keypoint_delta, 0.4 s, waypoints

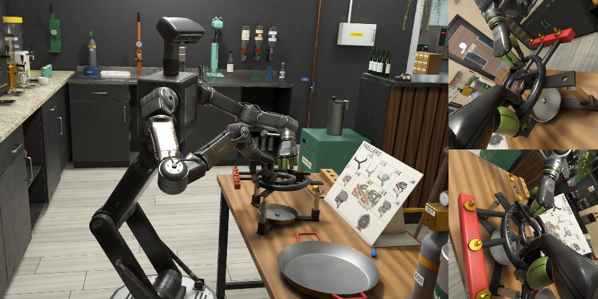R 160 569 1508, 14 97 -21, 76 3 64, 14, tips 16 33 124, 25 62 126, 8 62 125, -10 43 56, -22 41 51. L 271 588 1663, 16 96 -22, 29 17 94, 0, tips 16 -42 122, 27 -54 126, 7 -47 122, -10 -43 56, -22 -42 51. Base. Camera 734, 1 28 96, 100 -5 0

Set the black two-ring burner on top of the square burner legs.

R500510498511500508491500491t500529487i495482492m498484492r500499499l501499501 L500511501500500499499500499t494477489i494515494m498507496r500500500l501501500
